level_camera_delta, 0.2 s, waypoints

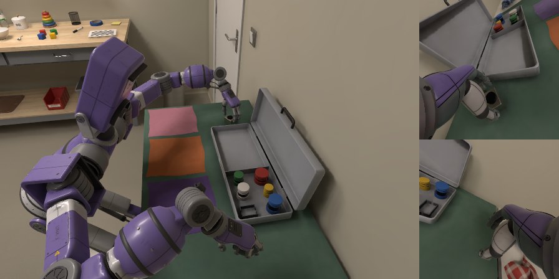R 73 660 341, 0 100 0, 100 0 -8, 57, tips 15 11 124, 24 83 125, 7 83 125, -10 40 66. L 106 768 1112, 0 100 0, -66 0 75, 61, tips 15 -9 124, 24 -85 125, 7 -85 125, -10 -40 66. Base. Camera 1613, 0 64 77, 100 0 0

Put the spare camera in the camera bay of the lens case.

R500500500500500500501t500500500i500500500m500500500r500500500 L500510501500500500501t500500500i500500500m500499500r500500500 B500500500
